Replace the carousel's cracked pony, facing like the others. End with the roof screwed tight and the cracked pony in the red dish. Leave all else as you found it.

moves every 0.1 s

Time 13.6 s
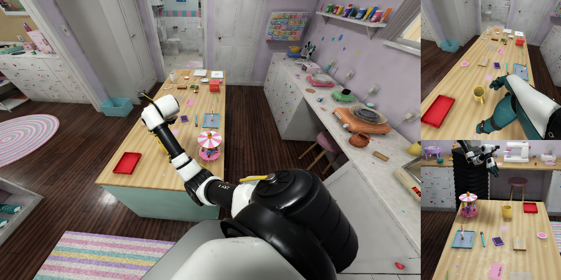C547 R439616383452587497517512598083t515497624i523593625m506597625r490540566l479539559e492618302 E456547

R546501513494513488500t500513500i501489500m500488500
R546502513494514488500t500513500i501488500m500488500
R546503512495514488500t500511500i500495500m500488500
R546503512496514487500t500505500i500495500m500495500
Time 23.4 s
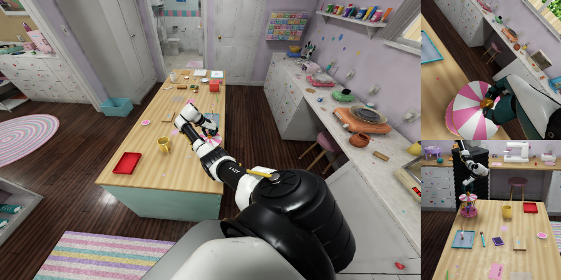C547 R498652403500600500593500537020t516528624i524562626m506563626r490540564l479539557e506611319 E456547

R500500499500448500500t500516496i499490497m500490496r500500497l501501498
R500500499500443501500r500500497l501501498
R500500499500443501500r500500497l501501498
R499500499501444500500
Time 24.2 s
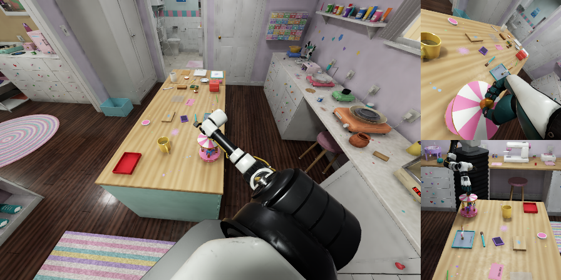C547 R498652403501600500462501593019t516528624i525561625m506562625r490541558l479540552e547618313 E456547

R500500499500451501500
R500500499499455501500
R500500499499456501500r499502499l500501499
R500500499499456501500
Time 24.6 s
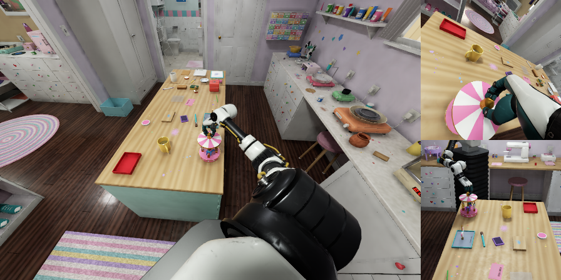C547 R498652403501600500413501549019t515528624i525561625m506562625r490542556l478541551e552609320 E456547

R500500500499458500500
R500500500500459500500
R500500499500462500500
R500500499500475501500
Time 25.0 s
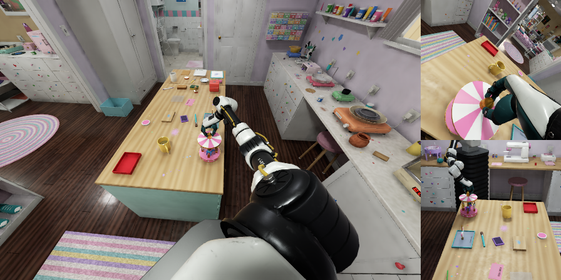C547 R498652403500600500400501494019t516528624i525561625m506562625r490543556l478542551e538601330 E456547

R500500499499489500500
R500500499
hold
hold
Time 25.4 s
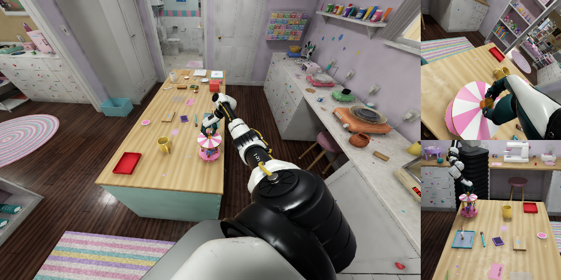C547 R498652403500600500401500484019t516528624i525561625m506562625r490543556l478542551e534599332 E456547

R500500499500502500500t500509498i499495499m500495498
R500500499500503500500t500501500i500499500m500499500
R500500499500506500500t500498500i500502500m500502500
R500500499500510500500t500496500i500504500m500504500
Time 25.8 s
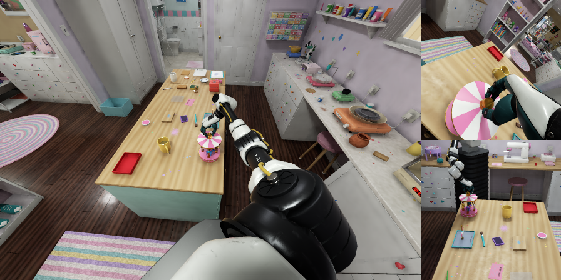C547 R498652403500600500401500488022t516526625i525562626m506564626r490543556l478542551e536600331 E456547

R500501500501523499500t500495500i500509500m500508500r500499502l500499501
R500501500500536499500i499508500m500507500r500498504l501498503
R500501498500543500500t499500500i499505500m500504500r500499503l501498506
R500500498501544501500i499501500r500499506l500499503
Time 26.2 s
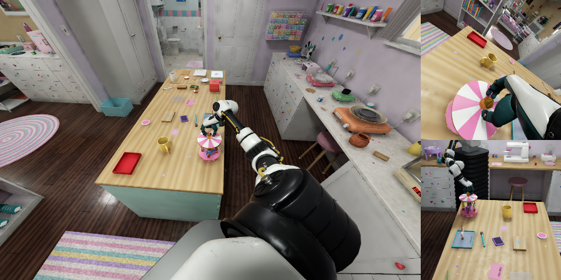C547 R498652403501600499405502532034t515522625i524571626m507571626r490541559l479540554e548607324 E456547

R499500498501544501500m500499500l500500502
R498500499500545501500r500500504l500500502
R498501499500546500500r500500502
R499501499500549500500r500500502
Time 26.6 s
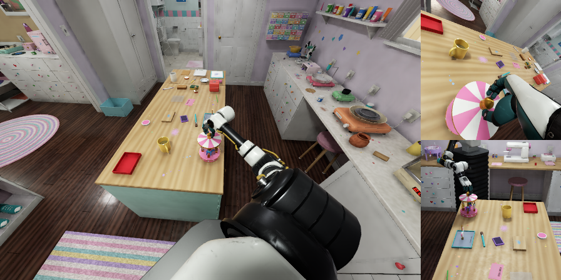C547 R498652403500600499442500581032t515523624i524571626m506570626r490541564l478540557e551615315 E456547

R500501499500553500500l500500502
R500501500500556499500
R500502500500558499500r500499501l501500501
R499501499499558499500
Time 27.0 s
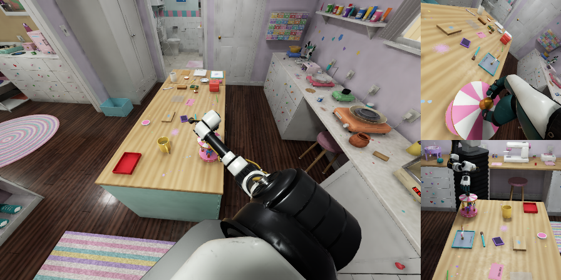C547 R498652403499600500515500599032t515523624i524571626m506570626r490541566l478540559e534622310 E456547

R499501498499557499500l501499501
R499501498499557499500
R499501498499556498500
R499500498499552498500t500505500i500494500m500494500
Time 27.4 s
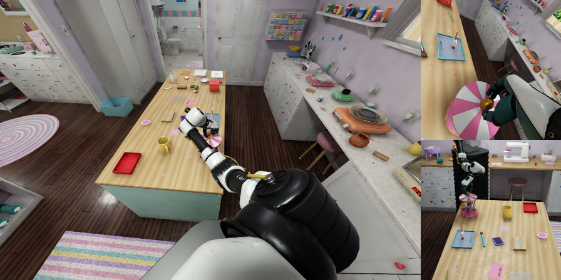C547 R498652403499600501581501558032t515523624i524571626m506570626r490540566l479539560e512616316 E456547

R498500498499545499500
R499500498499538500500t500505500i500494500m500494500
R500499498499530500500t501499500i500494500m500494500
Ri500494500m500499500
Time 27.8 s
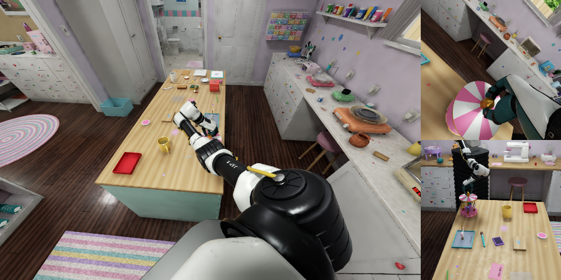C547 R498652403499600500600501506023t515526625i524563626m507564626r490540566l479539560e500601325 E456547

R499500498500503499500m500499499
R499500497500497500500t500508498i499497498m499495497l500500499
R499500498500491500500t501515497i499494497m499492497r500500497l500500497
R499500499500478500500t501519495i498491496m499490496l501500497
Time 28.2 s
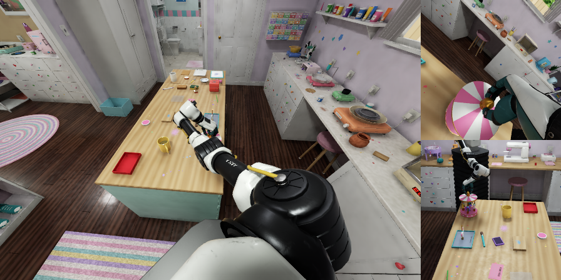C547 R498652403500600500600500507020t516527624i524562625m506563625r490540565l479539559e500601325 E456547

R499500499500466500500r500500497
R500500499500458500500t500514497i499492498m500491497r500500497l501501497
R500500499500451500500t500514496
R500500499500445500500t500516495i499491497r500500497l500500498
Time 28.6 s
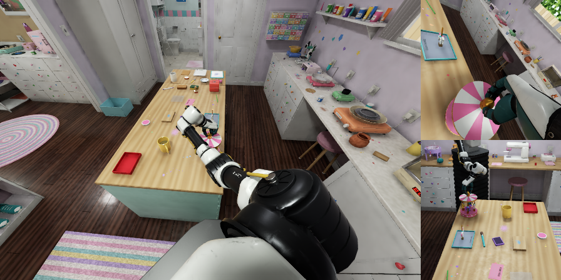C547 R498652403500600499580501560019t516528624i524561625m506563626r490540561l479540555e512616316 E456547

R500500499500443500500t500517495i498491497m500490496r500500497l500500498
R500500499500443500500l500500498
R500500499500443501500m500491496r500501498l500501498
R500500499500443501500
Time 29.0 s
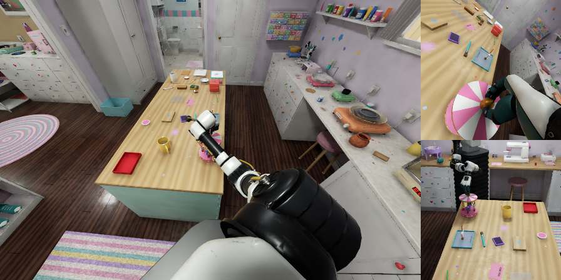C547 R498652403501600499522501598019t516528624i524561625m506562626r490539559l479540553e534622310 E456547

R500500499500443501500
R500500499500445501500r500501499l500501499
R500500499500449501500
R500500499500453501500
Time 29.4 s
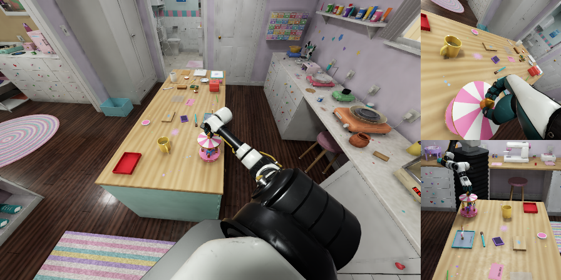C547 R497652403501600500439501579019t516528624i524561625m506563625r490541557l478541551e551614315 E456547

R500500499499455501500r499501499l500501499
R500500499499456501500
R501500500499457501500
R501500500499458500500i499492497r500502499
